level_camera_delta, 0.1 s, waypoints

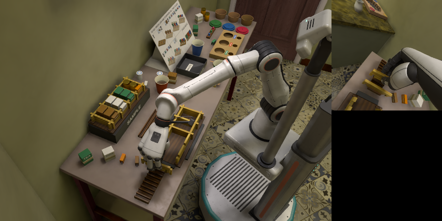R -17 1079 652, 0 100 0, -42 0 -91, 4, tips 21 53 177, 35 77 178, 9 80 178, -14 58 84, -30 58 76. Base. Camera 1188, 1 75 67, 100 -1 0

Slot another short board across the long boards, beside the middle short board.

R556491599500500499496t503530488i496486494m499488493r499502496l500501497 B500500500
